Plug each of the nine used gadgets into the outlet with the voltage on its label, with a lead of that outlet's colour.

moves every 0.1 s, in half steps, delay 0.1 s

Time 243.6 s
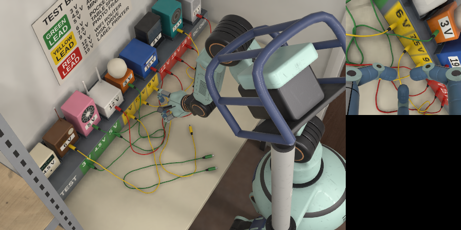C558 R469854489442568545526463589023t500481633i517510633m483509632e523727451

R502482490500508500500
R502464481499516498500
R504466476499524498500
R505478478499532498500i499500500
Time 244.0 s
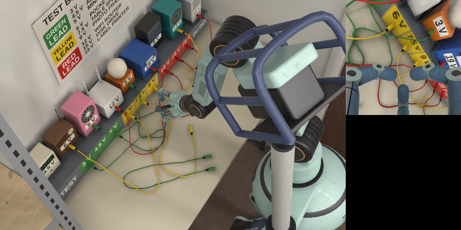C558 R470850486446568549533463587023t500481633i517510633m483509632e525724447

R507486477496536497500
R508492476496536497500
R510494475496538497500
R511498477496538497500
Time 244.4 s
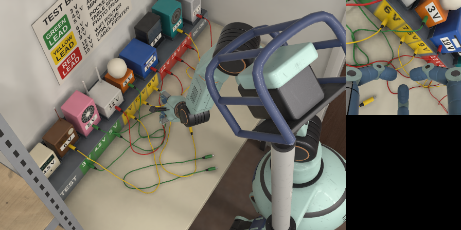C558 R473847480464570561557465574022t500481633i516510633m483509632e525721437

R511500477496536497500
R512502479496536497500
R512504479497538499500
R512504479497538499500
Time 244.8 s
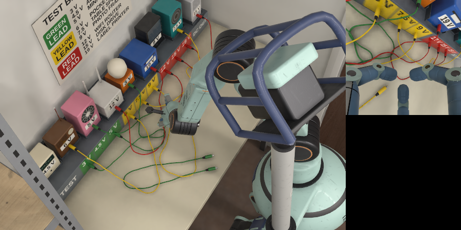C558 R475847476480572566572466560022t500481633i516510633m483509632e523722433

R512504479496536497500
R512506479496536500500
R512508479496536500500
R512506479497536499500
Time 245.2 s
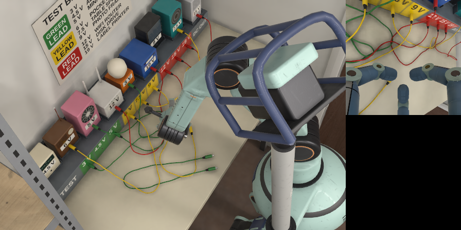C558 R479848471499574567586467538022t500481633i516510633m483509632e519724430

R512506479496536500500
R514508478496538500500
R514508478496538500500
R514508478496536500500
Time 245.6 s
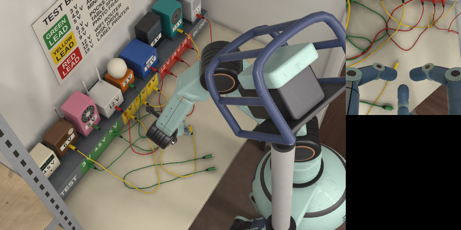C558 R482850466517576563594468514022t500481633i516510633m483509632e515727429

R514506478496536502500
R513506476496536502500
R515508475498536501500
R517508474496536502500
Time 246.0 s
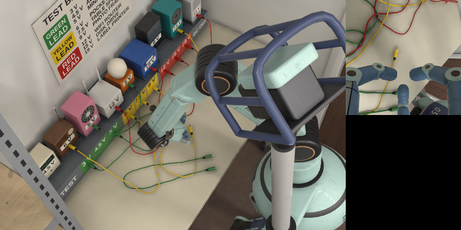C558 R485851461532578554594469490022t500481633i516510633m483509632e512729429

R518508473496536502500
R518510473496538502500
R521514470496538502500
R523516469497536504500
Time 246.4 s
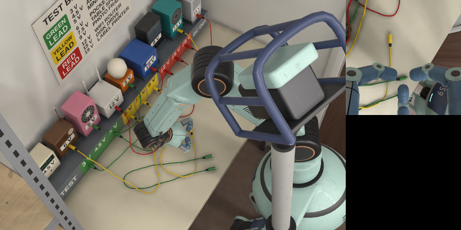C558 R490854453545580540587470461022t500481633i516510633m483509632e510731429

R524524466497536504500
R526536466497536504500
R524552471499530503500
R521566479498526501500
